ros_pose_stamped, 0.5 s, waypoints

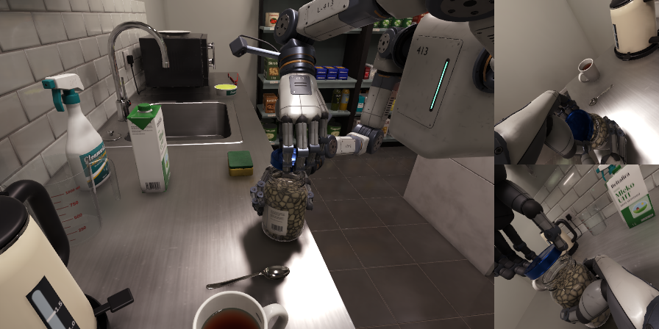R 436 157 978, 14 96 -26, 99 -14 0, 74, tips 16 3 125, 21 91 125, 4 92 125, -13 92 121, -28 90 109. L 438 148 1076, 1 0 -100, -8 -100 0, 63, tips 15 -8 125, 21 -84 125, 4 -87 125, -13 -81 122, -27 -82 109. Camera 561 574 1295, -11 -87 -48, -99 11 1
right_pose: {position: {x: 0.4357, y: 0.1566, z: 0.9782}, orientation: {x: -0.599, y: -0.519, z: -0.462, w: 0.399}}
right_gripper: {position: 0.0739}
right_thumb: {thumb_x: 0.0160, thumb_y: 0.0026, thumb_z: 0.1246}
right_index: {index_x: 0.0206, index_y: 0.0909, index_z: 0.1255}
right_middle: {middle_x: 0.0035, middle_y: 0.0921, middle_z: 0.1251}
right_ring: {ring_x: -0.0126, ring_y: 0.0918, ring_z: 0.1213}
right_little: {little_x: -0.0275, little_y: 0.0904, little_z: 0.1088}
left_pose: {position: {x: 0.4382, y: 0.1482, z: 1.0765}, orientation: {x: 0.999, y: -0.039, z: 0.004, w: 0.000}}
left_gripper: {position: 0.0629}
left_thumb: {thumb_x: 0.0153, thumb_y: -0.0076, thumb_z: 0.1247}
left_index: {index_x: 0.0210, index_y: -0.0844, index_z: 0.1254}
left_middle: {middle_x: 0.0038, middle_y: -0.0866, middle_z: 0.1255}
left_ring: {ring_x: -0.0126, ring_y: -0.0813, ring_z: 0.1218}
left_little: {little_x: -0.0273, little_y: -0.0819, little_z: 0.1089}

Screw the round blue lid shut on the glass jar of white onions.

right_pose: {position: {x: 0.4368, y: 0.1560, z: 0.9781}, orientation: {x: -0.600, y: -0.517, z: -0.461, w: 0.399}}
right_gripper: {position: 0.0600}
right_thumb: {thumb_x: 0.0171, thumb_y: 0.0496, thumb_z: 0.1166}
right_index: {index_x: 0.0200, index_y: 0.0659, index_z: 0.1238}
right_middle: {middle_x: 0.0038, middle_y: 0.0782, middle_z: 0.1235}
right_ring: {ring_x: -0.0119, ring_y: 0.0843, ring_z: 0.1214}
right_little: {little_x: -0.0273, little_y: 0.0882, little_z: 0.1095}
left_pose: {position: {x: 0.4424, y: 0.1497, z: 1.0544}, orientation: {x: 0.996, y: -0.091, z: 0.003, w: 0.000}}
left_gripper: {position: 0.0481}
left_thumb: {thumb_x: 0.0153, thumb_y: -0.0456, thumb_z: 0.1167}
left_index: {index_x: 0.0200, index_y: -0.0643, index_z: 0.1232}
left_middle: {middle_x: 0.0046, middle_y: -0.0745, middle_z: 0.1242}
left_ring: {ring_x: -0.0124, ring_y: -0.0754, ring_z: 0.1206}
left_little: {little_x: -0.0273, little_y: -0.0817, little_z: 0.1089}
